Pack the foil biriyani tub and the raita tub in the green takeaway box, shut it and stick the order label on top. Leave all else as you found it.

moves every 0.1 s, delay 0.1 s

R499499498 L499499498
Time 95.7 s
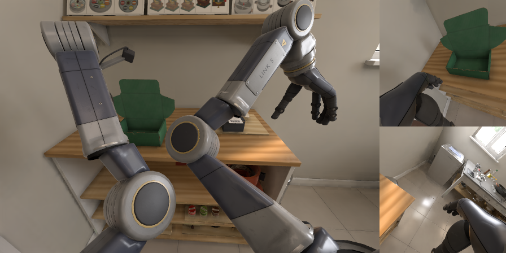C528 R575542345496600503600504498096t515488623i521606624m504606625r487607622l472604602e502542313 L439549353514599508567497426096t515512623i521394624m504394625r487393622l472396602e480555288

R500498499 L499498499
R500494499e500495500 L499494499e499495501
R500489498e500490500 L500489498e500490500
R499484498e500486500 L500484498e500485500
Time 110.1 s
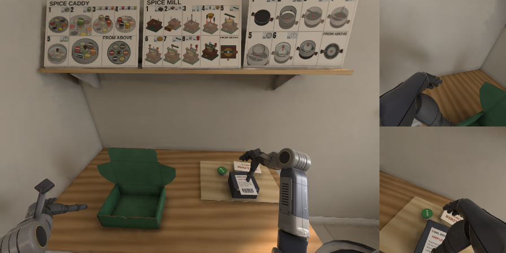C528 R564622377466593514505487599096t515488623i521606624m504606625r487607622l472604602e567630289 L399613326510570571599500486096t515512623i521394624m504394625r487393622l472396602e453637245

hold
hold
hold
R497502504500500500500t500504501i500496501m500496500r500496500l500497502
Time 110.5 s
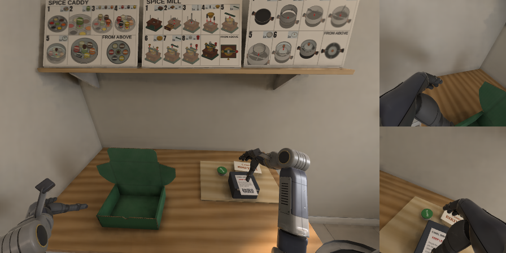C528 R564622377466593514505487599096t515488623i521606624m504606625r487607622l472604602e567630289 L399613326510570571599500486096t515512623i521394624m504394625r487393622l472396602e453637244

R492506512499500500500t500512501i500488501m500488500r500488500l500491505
R487511523497500500500t500511501i500487501m500488500r500488500
R483515532496500500500t500506500i500495500m500490500r500490500l501492504
R479520540496500500500t500504500i500497500l501497501
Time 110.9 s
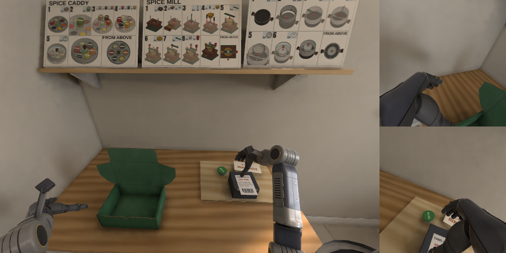C528 R559626385466593511505491599080t515499624i521593626m504595625r488595622l472596607e567629292 L399613326510570571599500486096t515512623i521394624m504394625r487393622l472396602e453637245

R476523544495499500500t500507501i500497500m500499500l500498501
R477521542495499500500t500503500i500498500m500499500
R482518536497500500500t500506500i500498500m500498500
R488513525499501500500t500498500i500501500m500499500
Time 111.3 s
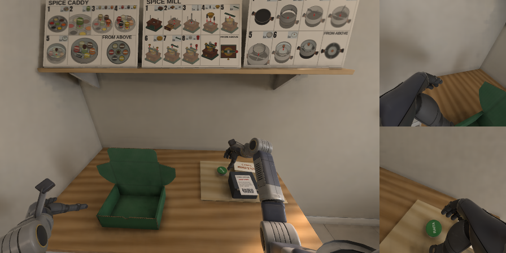C528 R550636403466594502503499600073t515504625i521591626m504592625r488592622l472593608e564621303 L399614326510570571599500486096t515512623i521394624m504394625r487393622l472396602e453637244

R492508514500501500500t500498500
R496503506i500501500
hold
hold
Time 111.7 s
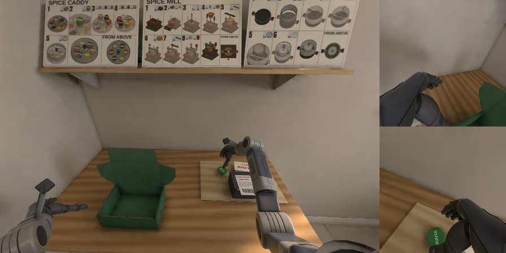C528 R547639409466594502504500600074t515503625i521592626m504591625r488592622l472593608e563617309 L399613325510570571599500486096t515512623i521394624m504394625r487393622l472396602e453637244

hold
R499503499
R499507500
R499513500
R499519499
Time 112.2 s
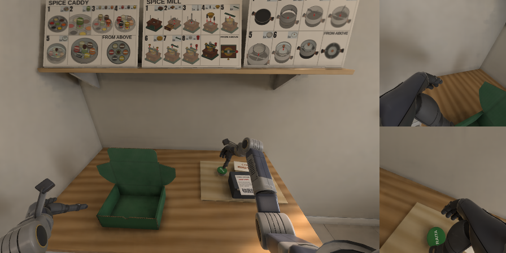C528 R547641410466594502504500600074t515502625i521592626m504591625r488592622l472593608e562618308 L399613325510570571599500486096t515512623i521394624m504394625r487393622l472396602e453637244

R499525499
R500528499
R500526499
R500521499t500503500i500497500m500496500r500496500l500496501
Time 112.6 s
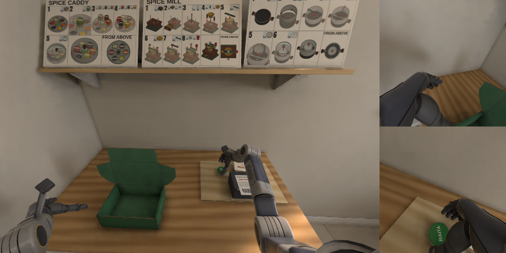C528 R547652410466594502504500600074t515502625i521592626m504591625r488592622l472593608e561620306 L399613325510570571599500486096t515512623i521394624m504394625r487393622l472396602e453637244

R499514498t500510500i500489500m500488500r500488500l500488501
R499508498t500511500i500489500m500488500l500488501
R500503499t500510500i500489500m500488500r500488500l500488500
Rt500510500i500488500m500488500r500488500l500488500
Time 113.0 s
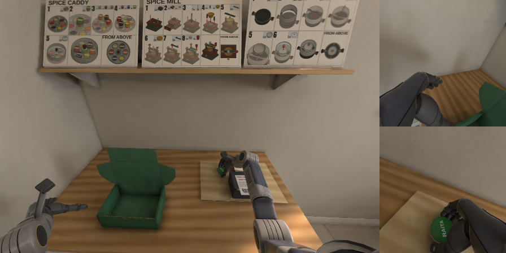C528 R547659410465594502504500600057t515510625i521583626m504581625r488582622l472582609e560621305 L399613325510570571599500486096t515512623i521394624m504394625r487393622l472396602e453637244

Rt500497500i500488500m500500499r500488500l500488500
Rt500501499i500500499m500499499r500497500l500499500
Rt500509499i500499499m500499499r500503500
Rt501518498i500498499m500497500
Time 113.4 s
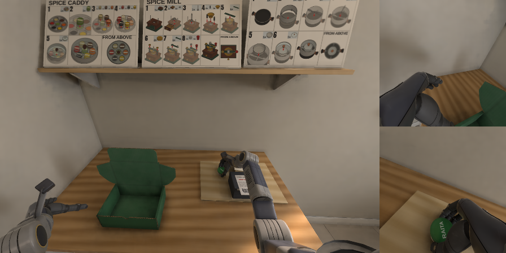C528 R547659410466594502504499600052t515509625i521574626m504577625r488571622l472570609e560621305 L399613326510570571599500486096t515512623i521394624m504394625r487393622l472396602e453637244

Ri500495499r499505501
Rt501516498i500491499m500492499r499500501l500498500
Rr499498501
Ri499490499
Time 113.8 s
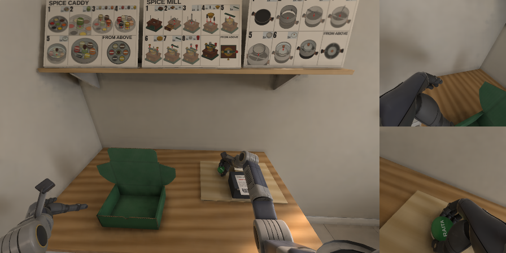C528 R547659410466594502504499600048t515515624i521577625m504578626r488573622l472574609e560621305 L399613326510570571599500486096t515512623i521394624m504394625r487393622l472396602e453637245

Ri499491499r500499500
hold
hold
R499496498
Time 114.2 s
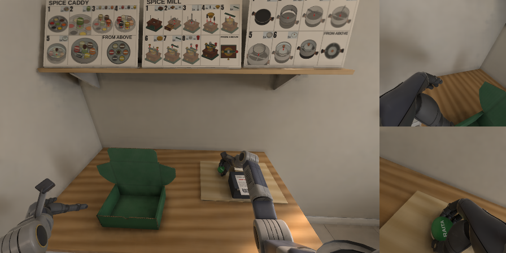C528 R547659410466594502504499600047t515515624i521576625m504577626r487572622l472572609e560621305 L399614326510570571599500486096t515512623i521394624m504394625r487393622l472396602e453637244

R497491497
R490484495500500500500t500514498i500492499r500498500
R480481492
R468484484e495508492
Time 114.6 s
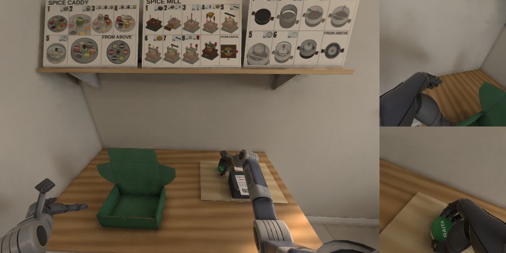C528 R544655408466594502504500600047t515515624i521576625m504577626r487571622l472572609e559622304 L399613325510570571599500486096t515512623i521394624m504394625r487393622l472396602e453637244

R459489476
R458492469
R460494463
R464494458
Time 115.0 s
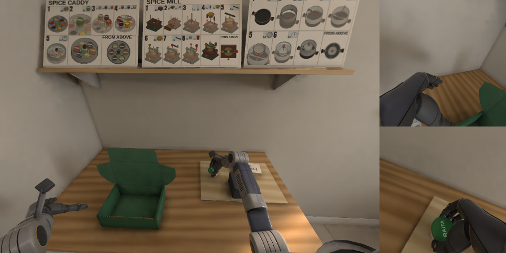C528 R529651399466594502504499600047t515514624i521576626m504577626r487570622l472572609e556628298 L399613325510570571599500486096t515512623i521394624m504394625r487393622l472396602e453637244

R467492455
R469490454
R469489454
R468487455
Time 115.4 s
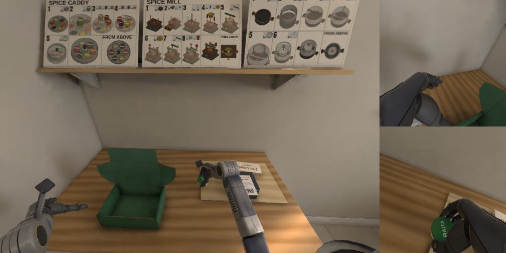C528 R514648380466594503505499600047t515514624i521576626m504577626r487570622l472572609e552635285 L399613326510570571599500486096t515512623i521394624m504394625r487393622l472396602e453637244

R466486457
R463486460
R460486464
R455487469
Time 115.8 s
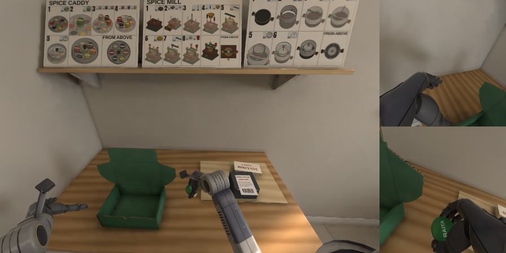C528 R497641360466594502505499600047t515514624i521576626m504577626r487570622l472572609e547638277 L399614326510570571599500486096t515512623i521394624m504394625r487393622l472396602e453637245

R452489475
R449491481e487492523
R447493487
R446494492
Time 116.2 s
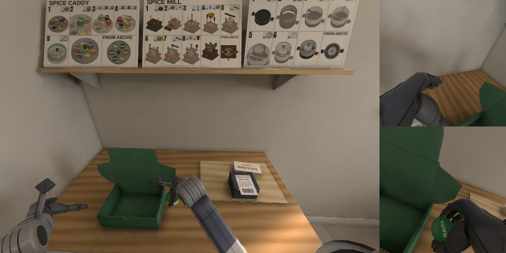C528 R478637350466594502504499600047t515514624i521576626m504577626r487570622l472572609e543637282 L399614326510570571599500486096t515512623i521394624m504394625r487393622l472396602e453637245

R445496496
R445497500
R445498502i499492499m501492498
R446499505
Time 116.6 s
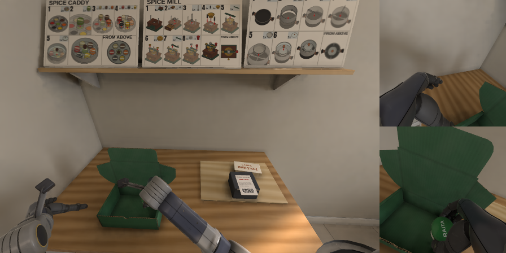C528 R454636348466594502504500600047t515514624i521576626m504577626r487570622l472572609e531630294 L399614326510570571599500486096t515512623i521394624m504394625r487393622l472396602e453637245

R446499507
R450499508
R456500508
R468500507e476477507
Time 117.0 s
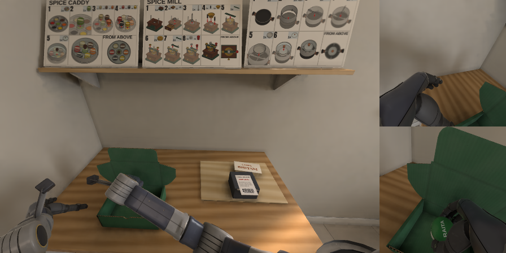C528 R430635351466594502504500600047t515514624i521576625m504577626r487570622l472572609e515619300 L399614326510570571599500486096t515512623i521394624m504394625r487393622l472396602e454637244

R480499505e485484505
R492499502
hold
R502499500
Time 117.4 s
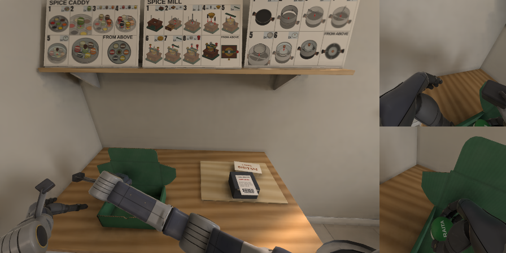C528 R419636353466594502504500600047t515514624i521576625m504577626r487570622l472572609e508612302 L399614326510570571599500486096t515512623i521394624m504394625r487393622l472396602e454637244

hold
hold
hold
R502500500
hold
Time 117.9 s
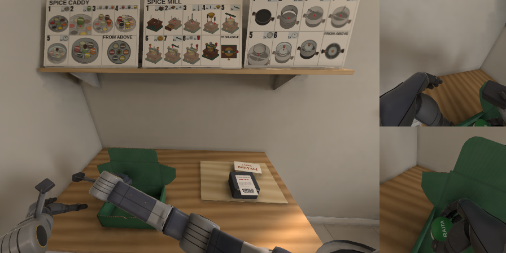C528 R419636353466594502504500600047t515514624i521576625m504577626r487570622l472572609e508612302 L399614326510570571599500486096t515512623i521394624m504394625r487393622l472396602e454637244

hold
R502499499
hold
hold
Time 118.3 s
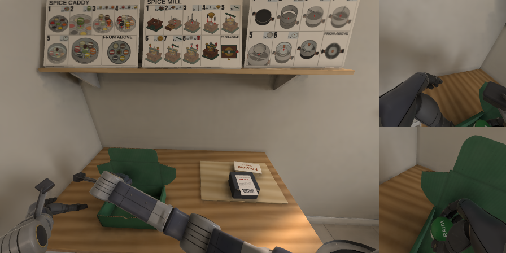C528 R419636354466594502504500600047t515514624i521576625m504577626r487570622l472572609e508612302 L399614326510570571599500486096t515512623i521394624m504394625r487393622l472396602e454637244

R501505499
R501512499
R500521499
R501529499
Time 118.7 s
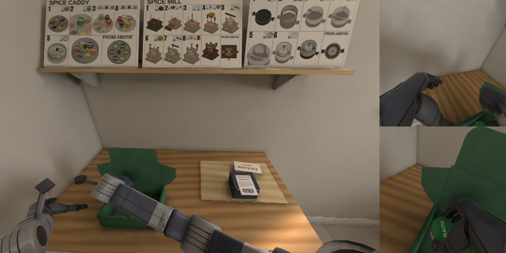C528 R419641354466594502504500600047t515514624i521576625m504577626r487570622l472572609e509614301 L399614326510570571599500486096t515512623i521394624m504394625r487393622l472396602e454637244

R501535499
R501535499
R501530499
R502522500
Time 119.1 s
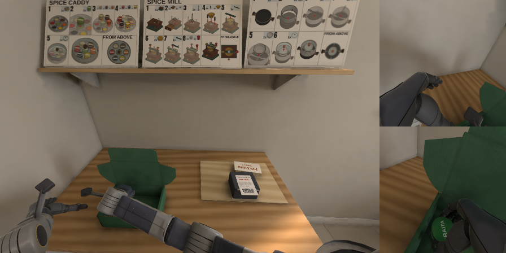C528 R419656354466594502504500600047t515514624i521576625m504577626r487570622l472572609e510617298 L399614326510570571599500486096t515512623i521394624m504394625r487393622l472396602e454637244

R502514499
R501507499t500511499i500494499m500494498
Rt500504500i500498500m500498500
Rt500499500i500501500m500501500r500501500l500501500
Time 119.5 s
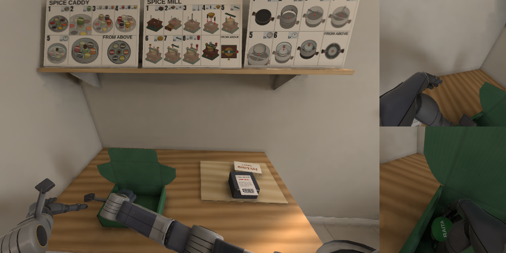C528 R419661354466594502504500600048t515514624i521576625m504577625r487570622l472572609e510618297 L399614326510570571599500486096t515512623i521394624m504394625r487393622l472396602e454637245

Rt500498500i500502500m500502500r500503500l500503500
Rt500497500i500503500m500504500r500504500l500504500
Rt500496500i500504500m500504500r500506500l500505500
Rt500493500i500509500m500508500r500516500l501513500
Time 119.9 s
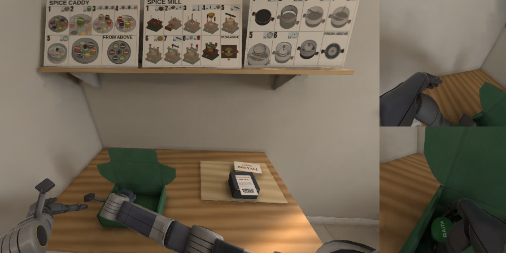C528 R419661354466594502504500600054t515511624i521579626m504580626r488572622l472575609e510618297 L399614326510570571599500486096t515512623i521394624m504394625r487393622l472396602e454637245

Rt500496500r500517500l501511500
Ri500505500r500517499
Rr500511499l500502500
Rt500501500r500502500l500502500
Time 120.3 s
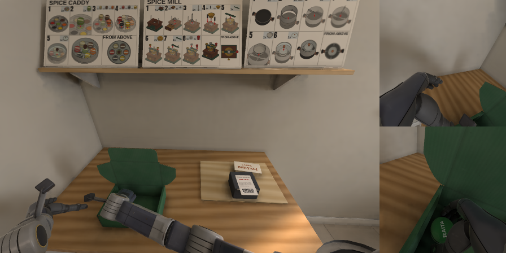C528 R419661354466594502504500600066t515506624i521587626m504587626r488593621l473588609e510618297 L399614326510570571599500486096t515512623i521394624m504394625r487393622l472396602e454637245

Rr500496500
Rr500494501
hold
Rr500498500
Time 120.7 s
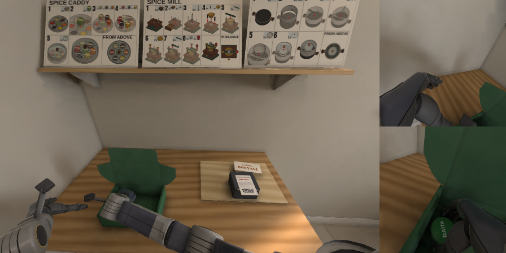C528 R419661354466594502504500600065t515507624i521587626m504587626r488589622l473589609e510618297 L399614326510570571599500486096t515512623i521394624m504394625r487393622l472396602e454637245

Rr500498500
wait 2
R501495499
R501490499
R501480500
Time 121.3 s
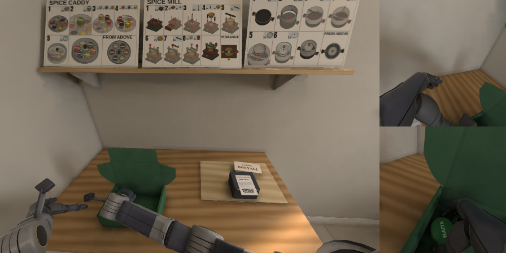C528 R419659354466594502504500600065t515507624i521587626m504587626r488587622l473589609e510618297 L399614326510570571599500486096t515512623i521394624m504394625r487393622l472396602e454637245

R502471499
R507464497e503495508
R514462495t500496500i500504500m500504500r500505500l500504499
R527467493t500487500i500512500m500513500r500512500l500511496
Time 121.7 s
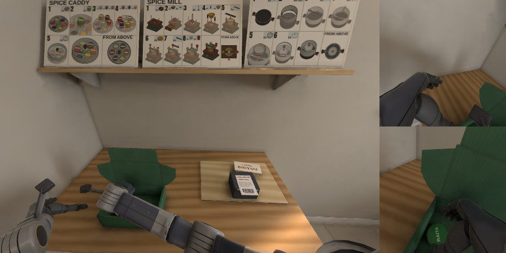C528 R421646353466594502504499600065t515507624i521587626m504587626r488587622l473589609e511617299 L399614326510570571599500486096t515512623i521394624m504394625r487393622l472396602e454637244

R539476490t500486500i500513500m500514500r500512500l500511495
R550485489r500510500l499509496
R557490489500501500500
R561493491
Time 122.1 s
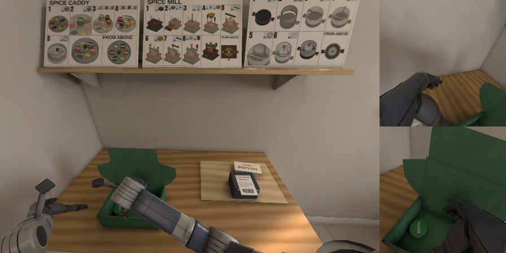C528 R439637349465594502504499600094t515493624i521601626m504601626r488601622l473599605e521623298 L399614326510570571599500486096t515512623i521394624m504394625r487393622l472396602e454637244

R562495494500501499500
R561495497499502499500
R561495500499502499500e529514481
R561496504e527512481
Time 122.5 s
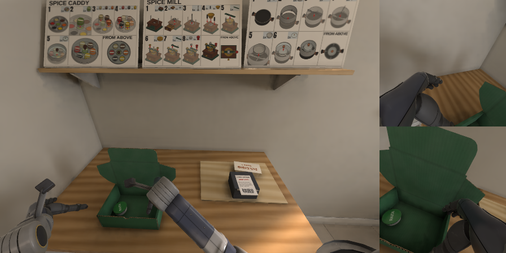C528 R469634348466594503507499600094t515492624i521601626m504602626r488602622l472601604e539634287 L399614326510570571599500486096t515512623i521394624m504394625r487393622l472396602e453637245

R560496508500502500500
R559496513
R558496518500502499500
R556496522500502499500
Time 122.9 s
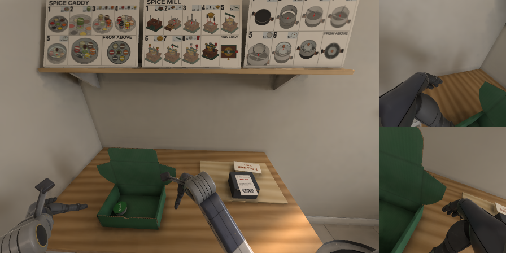C528 R492632353465594504509499600094t515492624i521601626m504602626r488602622l472601604e546637281 L399613326510570571599500486096t515512623i521394624m504394625r487393622l472396602e453637245

R554496525500502500500
R553497528500502500500
R552498530
R551497532500502500500e515492518
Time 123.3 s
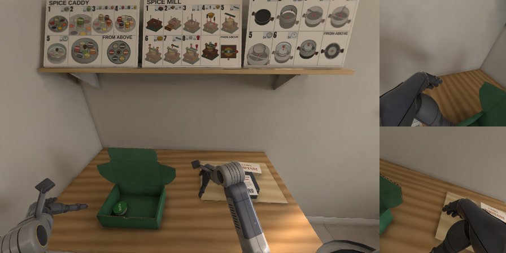C528 R516631365466594504512500599094t515492624i521601626m504602626r488602622l472601604e550637281 L399613326510570571599500486096t515512623i521394624m504394625r487393622l472396602e453637245

R550498533
R550499534500502499500
R549500534500503499500
R548502535
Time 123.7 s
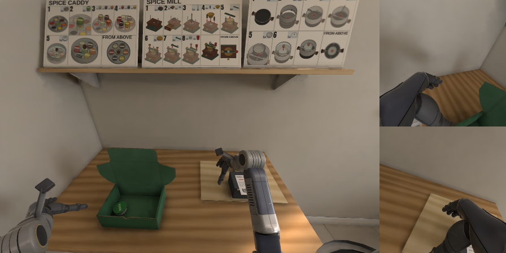C528 R538631380466594504514500599094t515492624i521601626m504602626r488602622l472601604e556632290 L399613326510570571599500486096t515512623i521394624m504394625r487393622l472396602e453637245

R547504535501502500500
R548506534501502500500
R548509534501502500500
R547513533501502500500
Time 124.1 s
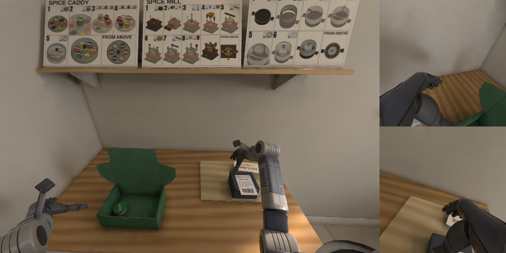C528 R559633396466594505517501599094t515492624i521601626m504602626r488602622l472601604e563625299 L399613326510570571599500486096t515512623i521394624m504394625r487393622l472396602e453637245

R545516531501502499500
R540517528
R533517523
R524514516
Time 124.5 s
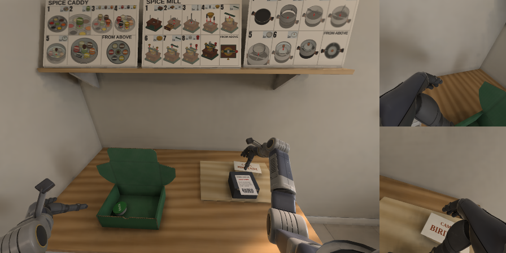C528 R578640410466594506518500598094t515492624i521601626m504602626r488602622l472601604e570615308 L399613325510570571599500486096t515512623i521394624m504394625r487393622l472396602e453637244

R514509509
R506504503
hold
hold
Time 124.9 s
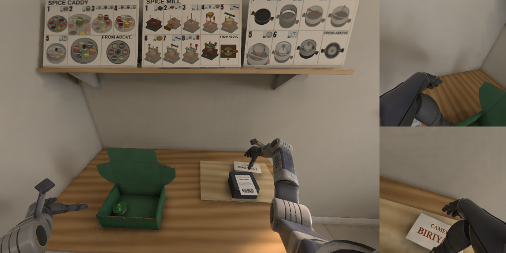C528 R584644414466594507519500598094t515492624i521601626m504602626r488602622l472601604e572609312 L399613325510570571599500486096t515512623i521394624m504394625r487393622l472396602e453637244

R498499499
R498500499
R499504499
R499509499
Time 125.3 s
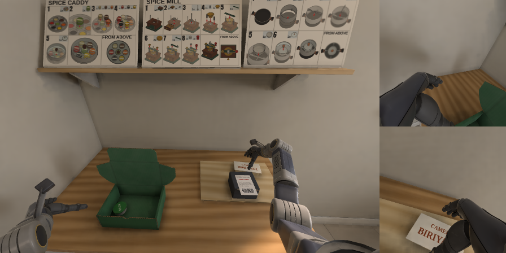C528 R584645414467594507519500598094t515492624i521601626m504602626r488602622l472601604e572609312 L399613325510570571599500486096t515512623i521394624m504394625r487393622l472396602e453637244

R499515499
R500520499
R500521499
R500519498500500500500t500504500i500497500m500497500r500497500l500497502
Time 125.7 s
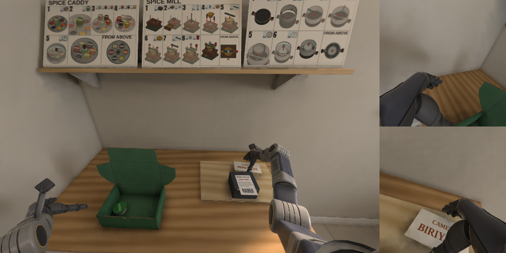C528 R584652414466594507519500598094t515492624i521601626m504602626r488602622l472601604e572609312 L399613325510570571599500486096t515512623i521394624m504394625r487393622l472396602e453637244

R499513498t500512500i500489500m500489500r500489500l501490504
R499507499t500512500m500489500
Rt500511500i500491500m500489500r500489500l500493503
Rt500499500i500490500m500488500r500489500l500495502
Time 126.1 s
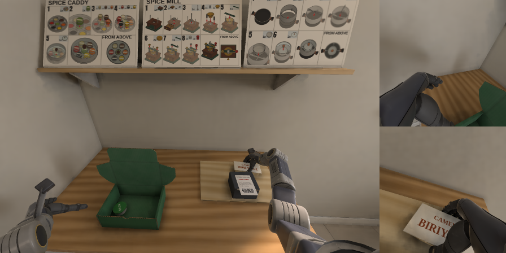C528 R584658414466594506519500598073t515503624i521590626m504591626r488592622l473593608e571610312 L399613325510570571599500486096t515512623i521394624m504394625r487393622l472396602e453637244

Ri500497500m500495500r500496500
Ri500503500m500495500r500496500l500497501
Rt500507500i500502499m500500499r500497500
Rt500514500i500497499m500498499l500499500
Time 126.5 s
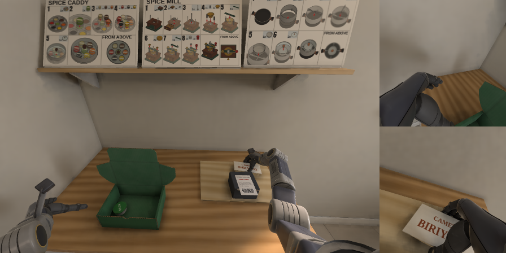C528 R584658414467594507519500598071t516500624i521588626m504584626r488584622l473590609e571610312 L399613325510570571599500486096t515512623i521394624m504394625r487393622l472396602e453637244

Rt500520500i500491500m500496499l500498501
Rm500494499r500497499l500497501
Rt499518499i500491500m500491499l500496501
Rr500496499l500497501
Rt498517499
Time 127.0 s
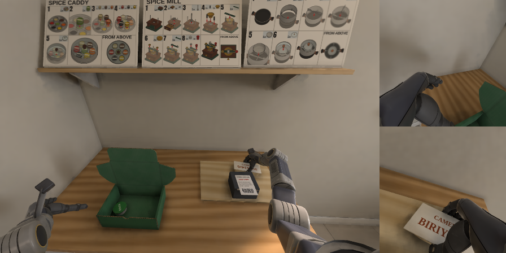C528 R584658414467594507518500598064t517506624i521585626m504583625r487583621l472589609e571610312 L399613325510570571599500486096t515512623i521394624m504394625r487393622l472396602e453637244

Rl500498501
Rm501493499l501498501
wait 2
R499499497
R498498497
hold
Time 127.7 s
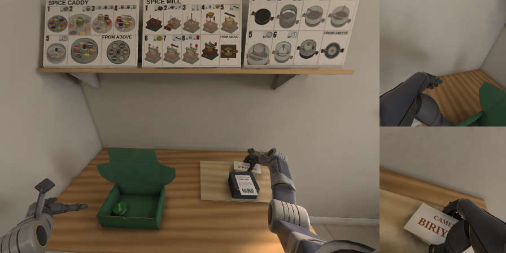C528 R584658414467594507519500598063t517505624i521584625m504583625r487582621l473590609e571610312 L399613325510570571599500486096t515512623i521394624m504394625r487393622l472396602e453637244

R498498498t497518499m500494499l500499500
hold
hold
R499494499
